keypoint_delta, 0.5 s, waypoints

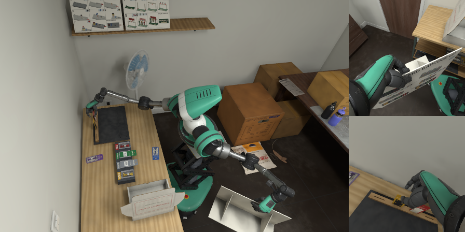R -560 1366 1299, 2 96 -28, -98 -4 -22, 13, tips 15 27 124, 16 67 125, 7 44 74, -10 40 66, -21 40 59. L 572 1325 603, -29 83 48, 52 -28 81, 0, tips 15 -40 124, 22 -52 126, 5 -52 125, -13 -51 121, -27 -48 109. Base. Camera 1553, 5 71 70, 100 -7 0

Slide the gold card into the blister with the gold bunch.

R495511508496499499505500501t500500500i500500500r500500500l500500499 L500499500501501500501501500t504473487i498519491m500503499r501501499l501501500
